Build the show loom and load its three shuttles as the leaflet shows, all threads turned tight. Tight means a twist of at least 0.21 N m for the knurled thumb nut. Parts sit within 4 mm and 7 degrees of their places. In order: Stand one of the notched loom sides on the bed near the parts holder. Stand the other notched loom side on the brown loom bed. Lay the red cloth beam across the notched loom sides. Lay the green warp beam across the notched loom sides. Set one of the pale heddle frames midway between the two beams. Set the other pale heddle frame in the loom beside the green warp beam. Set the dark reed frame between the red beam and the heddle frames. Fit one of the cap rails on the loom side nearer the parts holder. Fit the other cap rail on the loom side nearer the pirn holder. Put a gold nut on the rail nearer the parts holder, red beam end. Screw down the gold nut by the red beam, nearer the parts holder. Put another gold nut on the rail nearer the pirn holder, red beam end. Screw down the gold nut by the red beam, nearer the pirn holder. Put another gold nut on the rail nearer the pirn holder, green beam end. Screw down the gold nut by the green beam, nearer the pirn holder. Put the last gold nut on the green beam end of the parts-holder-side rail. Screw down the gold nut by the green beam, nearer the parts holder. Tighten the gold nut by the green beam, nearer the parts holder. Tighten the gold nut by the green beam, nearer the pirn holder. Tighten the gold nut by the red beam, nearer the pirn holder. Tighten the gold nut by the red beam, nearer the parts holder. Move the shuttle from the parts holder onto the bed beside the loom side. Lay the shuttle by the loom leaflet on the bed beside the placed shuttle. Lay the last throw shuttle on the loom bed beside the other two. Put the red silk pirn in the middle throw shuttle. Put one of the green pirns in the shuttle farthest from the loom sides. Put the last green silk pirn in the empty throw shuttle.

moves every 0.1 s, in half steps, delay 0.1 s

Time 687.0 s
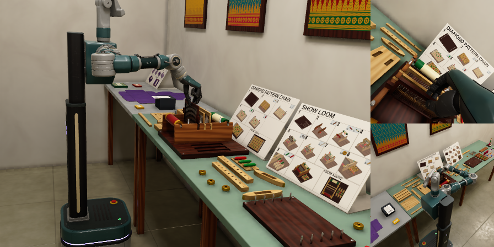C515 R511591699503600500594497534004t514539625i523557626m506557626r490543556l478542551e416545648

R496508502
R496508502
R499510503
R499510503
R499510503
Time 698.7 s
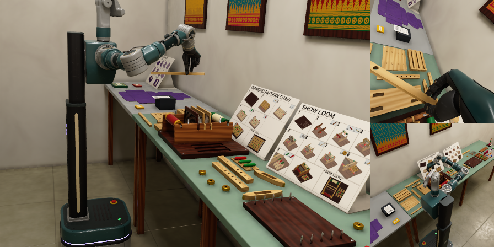C515 R505559733501600501532499595011t515531624i524557626m506557625r490543556l478542551e446543658

hold
hold
hold
R482486488500484500500
R469472474500468500500
R465464469500460500500
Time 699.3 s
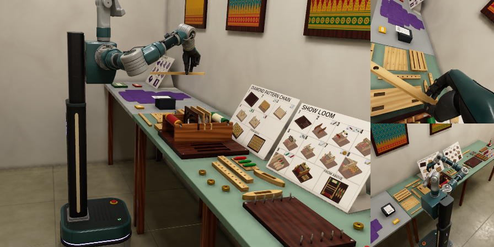C515 R504558733500600501529500596011t515531624i524557626m506557625r490543556l478542551e446543657

R468466472500460500500
R474466474500460500500
R476466475500460500500
R479470476500460500500
R484480479498462501500t503518495m499493497
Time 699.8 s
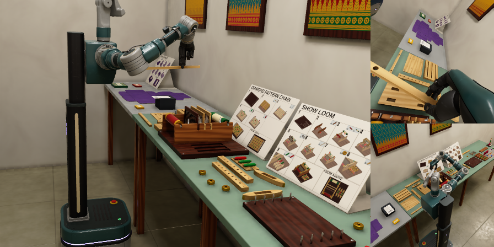C515 R497550725500600501494499600011t515531624i524557626m506557625r490543556l478542551e447542658

R500506485498466501500
R519534494498472501500
R532554503500482500500e515504509
R535560511500490500500e512502508
R535560515
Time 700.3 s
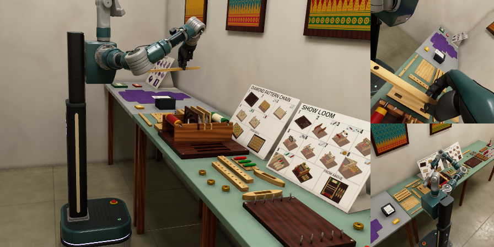C515 R500554722500600501467499594011t515531625i523557626m506557625r490543556l478542551e451542660

R535560515
R534560513
R532560514
R532558514
R535558515
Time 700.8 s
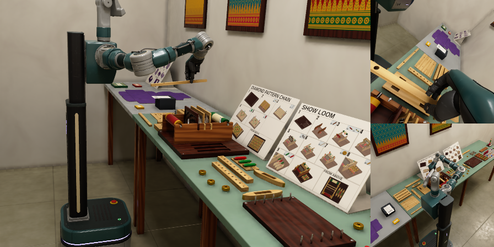C515 R509569725500600501465499594011t515531625i523557626m506557625r490543556l478542551e455544663

R535558515
R534560513
R532558514
R532556514e524510520
R527548512e524506520
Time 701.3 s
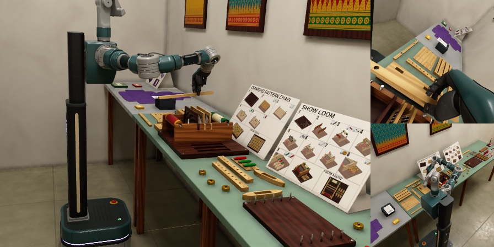C515 R519585728499600501466499594011t515531625i523557626m506557625r490543556l478542551e461547667

R519534509
R509516505
R502504504
hold
R496498502m500494498
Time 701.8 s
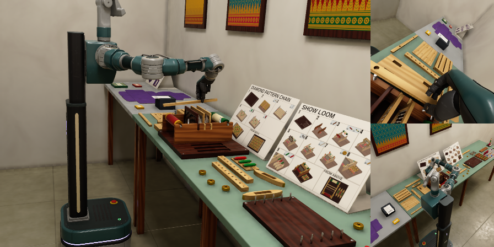C515 R524593730500600501466499594011t515531625i523557626m506557625r490543556l478542551e464548670

hold
R496498502498500501500
R496500502497500503500
R499500503
R499500503500502504500
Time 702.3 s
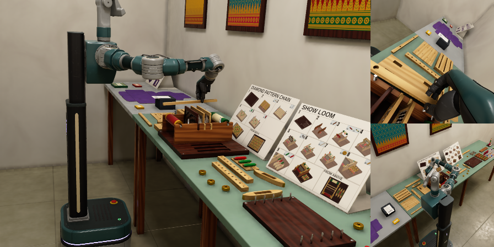C515 R524593730498600500466500594011t515532625i523557626m506558625r490543556l478542551e465548671

R499498503500502504500
hold
R497500503497500503500
R496500502497500503500
R497500503498500505500
